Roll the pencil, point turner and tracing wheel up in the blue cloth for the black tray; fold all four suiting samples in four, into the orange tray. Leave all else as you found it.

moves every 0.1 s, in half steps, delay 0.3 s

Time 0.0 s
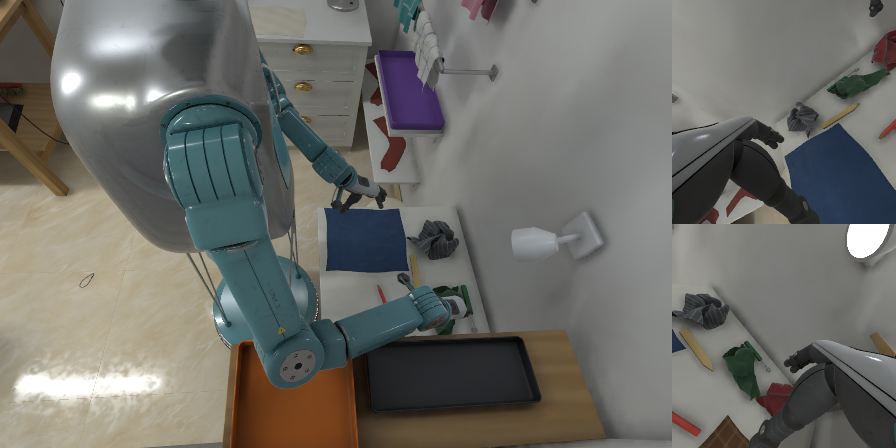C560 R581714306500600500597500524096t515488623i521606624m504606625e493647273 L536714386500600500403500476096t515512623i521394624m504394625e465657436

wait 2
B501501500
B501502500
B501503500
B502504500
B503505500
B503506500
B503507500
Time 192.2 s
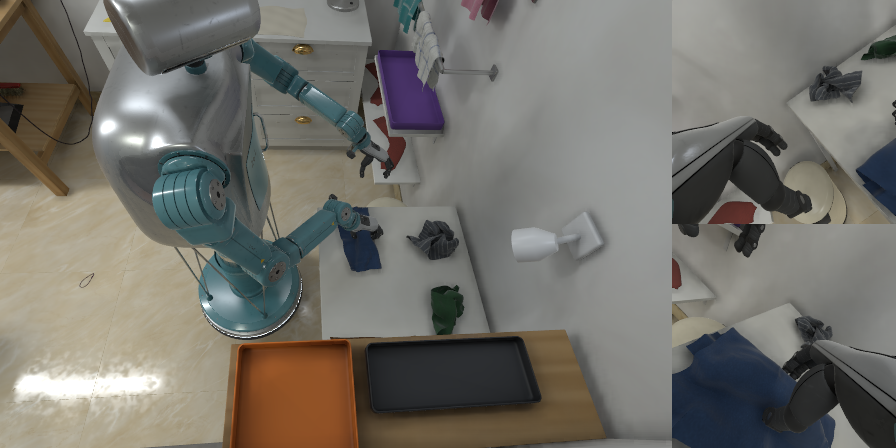C560 R545766391504600501599496513045t515518624i521578625m504578625e472702333 L554746443501599483400500493070t515496625i521411625m504411625e470686492

R500496500t501507499i500494500m500496500
Rt501508499i500494499
Rt500506499
R500500500m500497499
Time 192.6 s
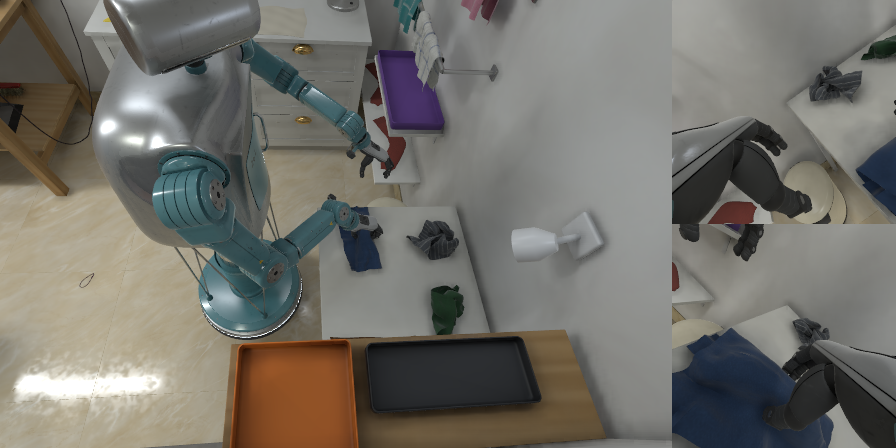C560 R545765391506600501599494513043t515519624i521577626m504577625e471702333 L554746443501599483400500493070t515496625i521411625m504411625e470686492

hold
Rt501506499
hold
hold
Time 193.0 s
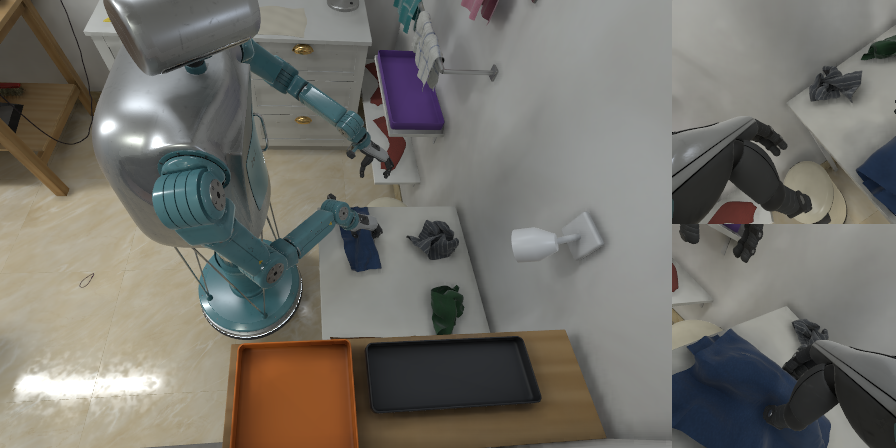C560 R545764391506600501599493513041t515520624i521576625m504574625e471702333 L554746443501599483400500493070t515496625i521411625m504411625e470686492

hold
hold
R502498499
R504494498
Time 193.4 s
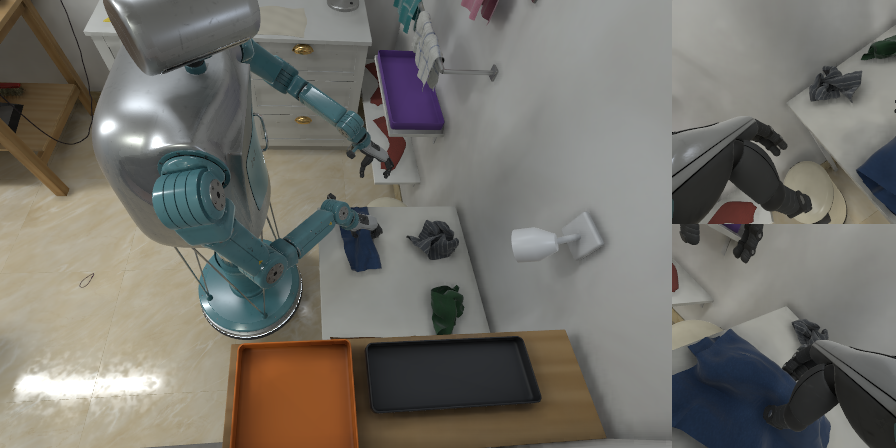C560 R545764391506600501599494513040t515519624i521575625m504574625e471702333 L554746443501599483400500493070t515496625i521411625m504411625e470686492

R505492498
R505492498501502502500t500505500
R505490498t500505500i500497500m500498500
R506490499i500497500m500497500
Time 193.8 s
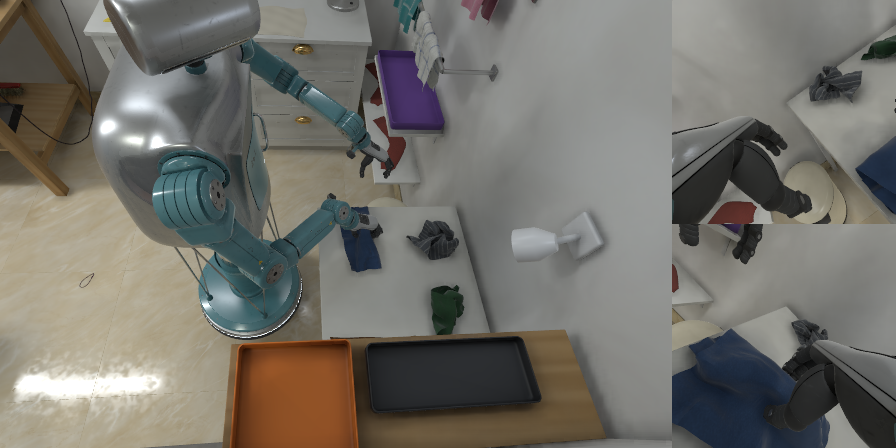C560 R545763391506600501599494514037t515522624i521574625m504573624e471702332 L554746443501599483400500493070t515496625i521411625m504411625e470686492

R505490498498500501500t500504499i500497500m500497500
R505490498499500503500t500504499i500497500m500497500e511496495
R504490498i500497500m500497500e510496493
R504492498501502502500t500503500
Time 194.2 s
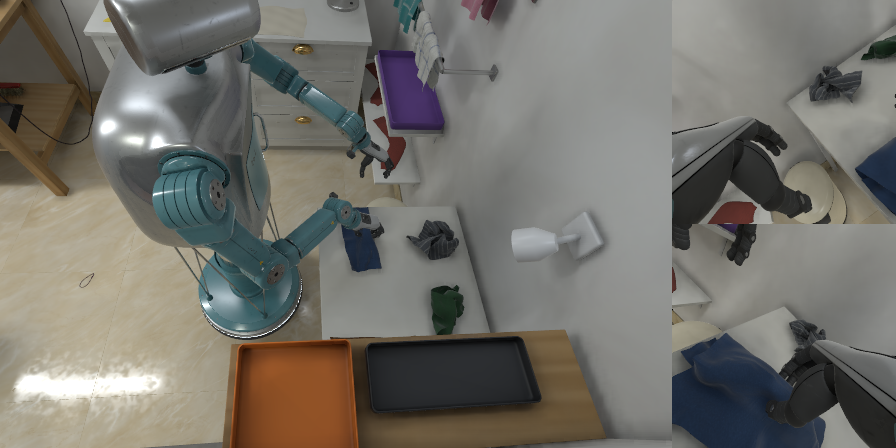C560 R546762390506600501599494513028t516527624i521570625m504571624e472702332 L554746443501599483400500493070t515496625i521411625m504411625e470686492

R504492498t499499502i500498501m500497501
Rt499499502i500497501m500497501
Rt500501501i500497500m500496500
Rt500504500i500494500m500495500
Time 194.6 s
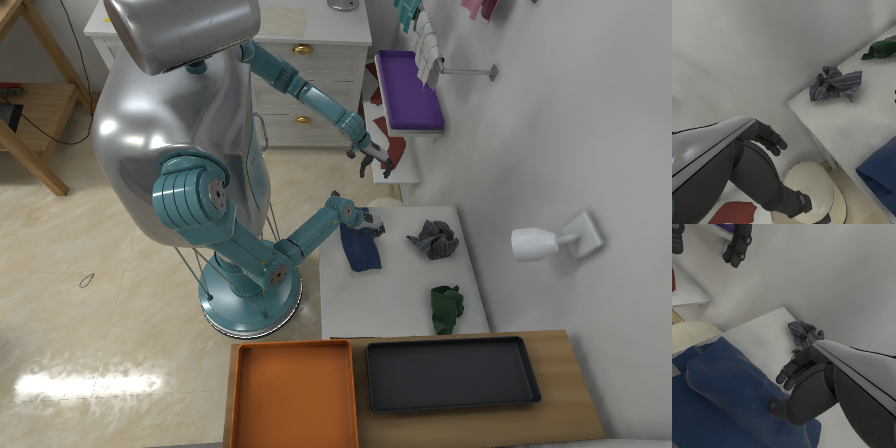C560 R547760390504600501599496512021t516531623i521567625m504568624e474701331 L554746443501599483400500493070t515496625i521411625m504411625e470686491

Rt500505500i500494500m500495500
Rt500505500m500496500
Rt500504500i500494500m500495500
Rt500505500i500494500m500495500
